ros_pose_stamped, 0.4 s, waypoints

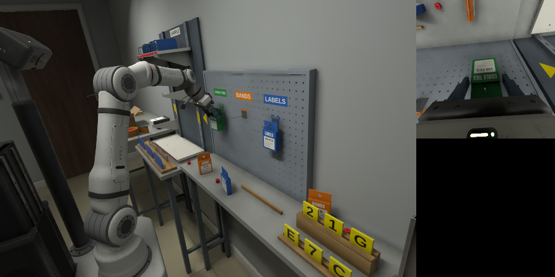R 562 354 258, 50 6 -87, -13 99 0, 75. Base. Camera 170 -624 543, 32 88 -35, 92 -38 -13
pose: {position: {x: 0.5625, y: 0.3537, z: 0.2583}, orientation: {x: -0.061, y: 0.964, z: 0.015, w: 0.258}}
gripper: {position: 0.0752}
base: {forward: 0.0000, left: 0.0000, turn_left: 0.000}

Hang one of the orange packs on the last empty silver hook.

pose: {position: {x: 0.5524, y: 0.3528, z: 0.2638}, orientation: {x: -0.063, y: 0.964, z: 0.016, w: 0.258}}
gripper: {position: 0.0761}
base: {forward: 0.0001, left: 0.0000, turn_left: 0.000}
